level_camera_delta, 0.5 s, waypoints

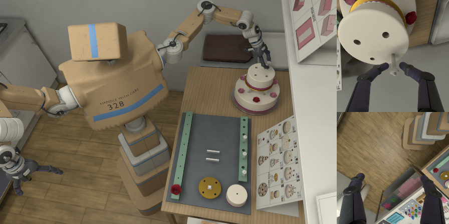R -555 835 329, 0 100 0, 88 0 48, 126, tips 0 -74 146, 0 74 147. L 446 1057 1048, 49 85 -20, 44 -4 90, 23, tips 0 23 146, 0 -17 146. Base. Camera 1322, -9 81 58, 99 11 0

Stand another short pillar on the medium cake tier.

R499500500500500500500 L498453473499508501519t500507500i500488500 B500500500
